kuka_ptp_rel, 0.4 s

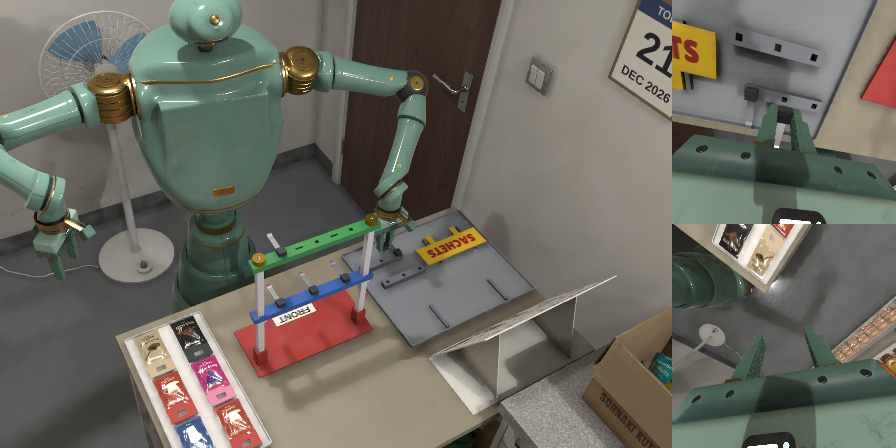R joints 93 76 -83 108 -128 120 -69, 399 -410 352, 1 0 -100, 87 -49 0, 55. L joints 65 77 -103 109 83 -63 -112, 327 416 86, 5 1 -100, 18 -98 0, 19. Torso joints 455. Base. Camera 1556 -291 1543, -65 29 -70, 35 94 7

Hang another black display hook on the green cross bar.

R: PTP_REL {A1 -0.01, A2 -0.01, A3 -0.01, A4 -0.06, A5 0.01, A6 -0.03, A7 -0.03}
L: PTP_REL {A1 3.62, A2 0.36, A3 2.23, A4 4.61, A5 4.09, A6 -7.69, A7 4.53}
L: GRIP(0.0)
